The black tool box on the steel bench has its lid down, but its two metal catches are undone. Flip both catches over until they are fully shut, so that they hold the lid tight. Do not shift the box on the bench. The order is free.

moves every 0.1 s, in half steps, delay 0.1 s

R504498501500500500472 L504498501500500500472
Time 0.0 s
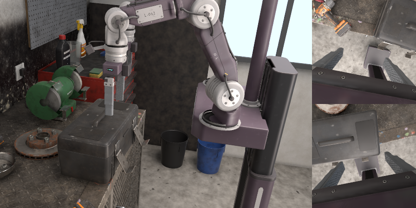C523 R474614586500600500517500598110e536539596 L473608491500600500517500599110e534531505

R513506501495500502500 L502502516502500501500
R525516501490502504460 L502508539505500504460
R541528505484504509473 L502516570510500506473
R553540506478504511460 L506522593514500508463
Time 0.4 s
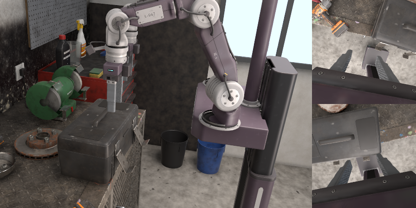C523 R476617586498600495518505598056e539537598 L472609496499600502517498599055e535530506

R559548508476504512500 L505528605516500509500
R558554510474504511472 L502532608515502510472
R556556511474506511500 L500536608517502511500
R551558512474506511500 L499538605518500509500
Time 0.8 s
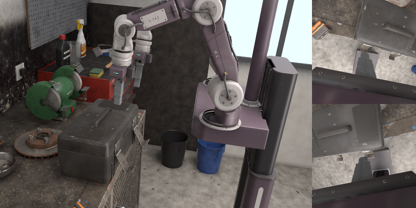C523 R488627588490597478520524595000e550531603 L473616517492599512518489598000e538529510

R547560512476504512500 L500540603518500509500
R544564513476504512500 L501542601518500509500
R542566514477504510500 L502544602518500509500
R537566515476504512500 L503546600518502509500
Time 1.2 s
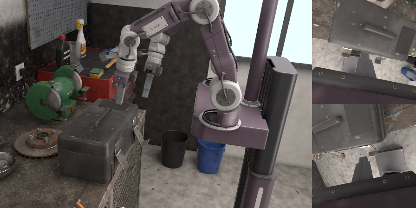C523 R497640590480590461521542588000e552530608 L472624538486596524519479596000e538529514

R529568514476504512500 L501550600517502511500
R525570514476506512500 L500554597517500511500
R519572512476506512500 L500558592516500509500
R515572512475504514500 L499562588514500508500
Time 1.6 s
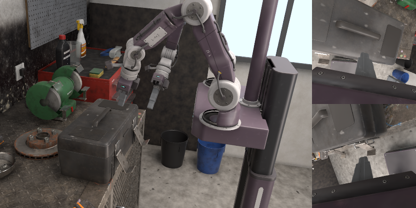C523 R503655593472580447520559578000e541538620 L472636559480592534521470593000e533531520

R509574510475504514500 L500560575
R505574509477504515500 L503556557
R500574504480504512500 L503544540
R498574499484504509500 L503532525
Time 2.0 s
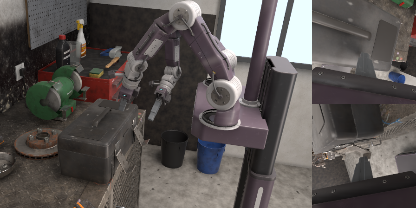C523 R504669595464567436517573567000e529559639 L472647572478590538522467592000e526538529

R494572498489504506500 L502520512
R491568496 L501514503
R489558496 L500514500
R489546496 L500518500
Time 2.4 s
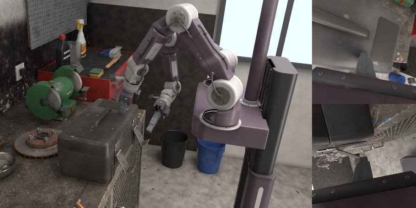C523 R503686595459559430514579559000e525581647 L472651576477589539522466591000e523540532

R492528499
R494512500
hold
hold
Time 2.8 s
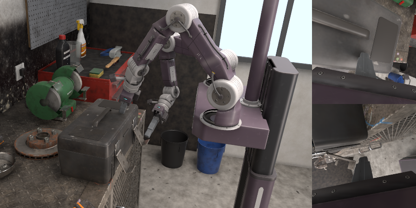C523 R501691595459560431515579560000e523587647 L472651576477589539523466591000e523540532

hold
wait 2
R496498499
hold
hold
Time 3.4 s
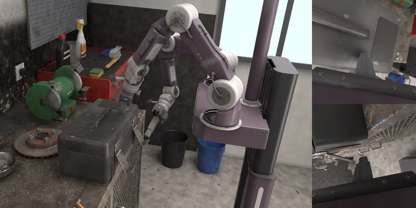C523 R501691595459560431515579560000e523587646 L472651576477589539523466591000e523540532

R497502497
R488516480
R479532461 L501520503
R473536448
R477532445
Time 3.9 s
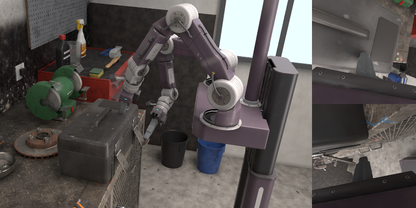C523 R499694591459560431515579560000e520590642 L472651576477589539522466591000e523540532

R492514456
R508490469
R527468481
R541452484
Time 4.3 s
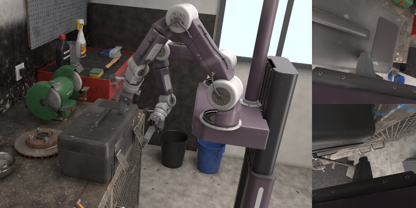C523 R498697581459560431515579560000e514594633 L472651576477589539522466591000e523540532

R540432486
R533420487
R517412490
R503408493
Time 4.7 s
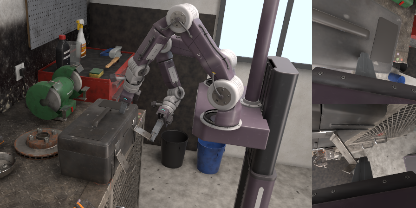C523 R506687579459561432515578560000e516583634 L472651576476589539523466591000e523541532

R480408496
R464414499
R448424501
R445436504
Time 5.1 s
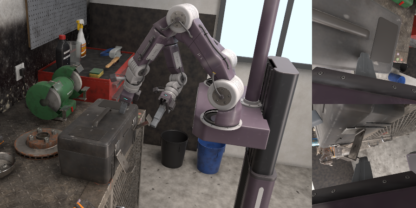C523 R507668579460561432515578560000e522563630 L472651576476589539523466591000e523541532

R450450506
R458466509
R467482508 L502520501499502497500
R474494507 L504520500
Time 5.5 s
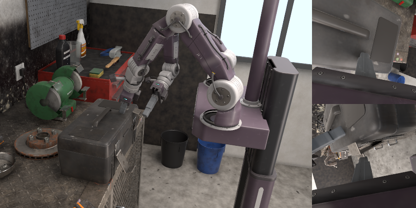C523 R496656579460560431515578560000e528551625 L472651576477589539522466591000e523540532

R481500505 L506520500
R478500506 L509520499
R476500507 L512522498
R476500507
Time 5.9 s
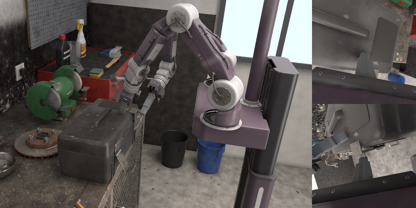C523 R494655580461560430515579560000e528551624 L472651576476589540523466591000e523540532

hold
hold
R498506495 L502510501
R513518477 L494496500
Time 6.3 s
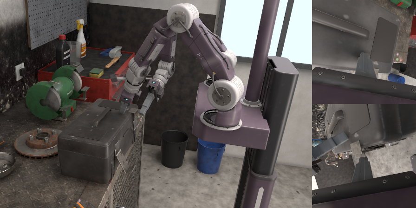C523 R494655580462560430515579560000e528551624 L472651576475588540523466591000e523540532

R520542450 L488480487
R513562430 L484468464
R500574418 L486470428
R490574412 L482474400
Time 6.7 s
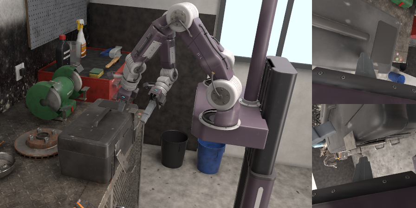C523 R496663571460560431515579559000e520558619 L470648573478589539523466591000e524539529

R482572411 L478484388
R475572412 L476494387
R469572415 L475502389
R466570418 L475506391
